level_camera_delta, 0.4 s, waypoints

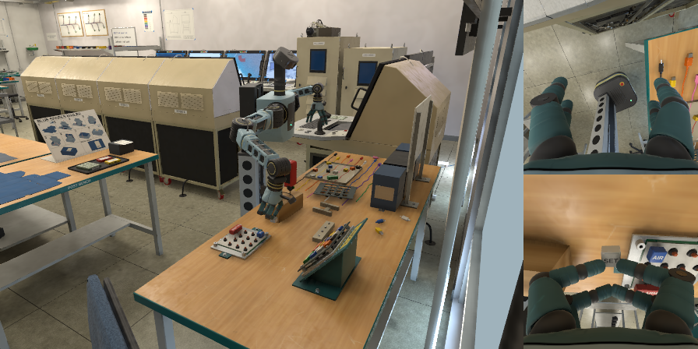R 18 642 1251, -17 98 11, -47 2 -88, 11, tips 19 -13 108, 19 14 109, -19 6 108, -19 -4 108. L 361 506 2367, 0 100 0, 70 0 -71, 112, tips 19 66 131, 19 -66 131, -19 -66 131, -19 66 131. Base. Camera 703, 0 35 94, 100 1 0

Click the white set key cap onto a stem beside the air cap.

R470506486499507501489t500507495i500489492m500492494r500509493 L500500500500500500500 B500500500
